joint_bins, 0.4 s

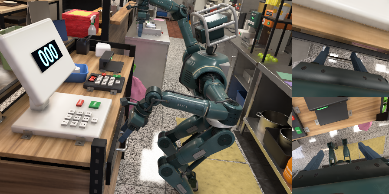R joints 152 16 -127 68 -32 103 -140, 430 -121 1160, 0 0 -100, 0 -100 0, 110. L joints 76 97 -69 98 92 -68 3, 429 554 885, 48 1 -88, 2 -100 0, 68. Torso joints 244. Camera 372 1414 1466, -2 -90 -43, -99 -4 12

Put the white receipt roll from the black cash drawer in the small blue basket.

128 128 128 128 128 128 128 255 128 121 130 121 126 126 128 157 128
